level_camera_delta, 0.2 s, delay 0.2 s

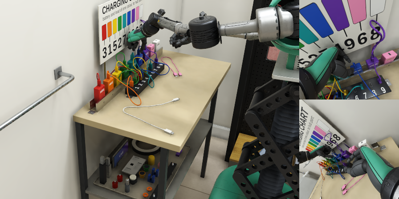R 149 633 1678, -46 17 -87, -87 10 48, 7, tips 15 31 124, 15 63 126, 6 44 74, -10 40 66, -21 39 60. L -34 623 1553, 4 95 31, 93 7 -35, 10, tips 15 -29 124, 15 -65 126, 6 -44 74, -10 -40 66, -21 -39 60. Base. Camera 744, 2 50 87, 100 -4 0

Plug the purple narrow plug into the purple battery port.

R500500500500500500499t500500500i499500500m500500500l500500500 L511451481500500500500t500500500i500500499m500500500r500500500l500500500 B500500500
